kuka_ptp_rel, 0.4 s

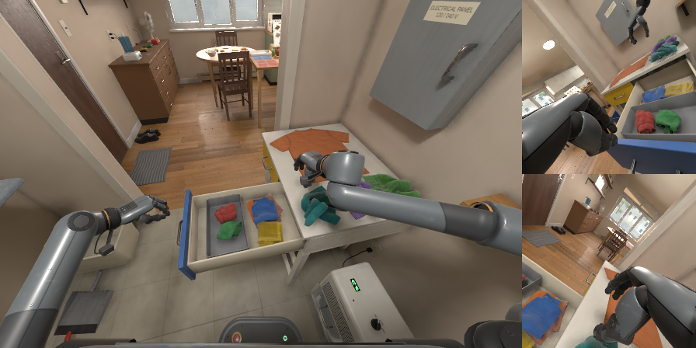R joints 43 75 -61 132 25 -57 73, 553 -147 972, 19 5 -98, 96 19 20, 56, tips 16 10 124, 27 83 125, 6 83 125, -16 84 121. L joints -21 36 18 119 84 -58 -48, 462 349 866, 31 -26 -91, -71 57 -40, 0, tips 17 -38 123, 24 -54 125, 6 -53 125, -13 -52 121. Torso joints 660. Base. Head 0 46. Camera 131 0 1416, 70 0 -72, 0 -100 0

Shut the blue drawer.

R: GRIP(56.5)
L: PTP_REL {A1 2.42, A2 -1.90, A3 3.58, A4 -15.12, A5 13.09, A6 -6.79, A7 -20.88}
L: SET_thumb({thumb_x 0.4, thumb_y -6.2, thumb_z -2.1})
L: SET_index({index_x -0.9, index_y 4.3, index_z -1.6})
L: SET_middle({middle_x 0.0, middle_y 2.2, middle_z -1.5})
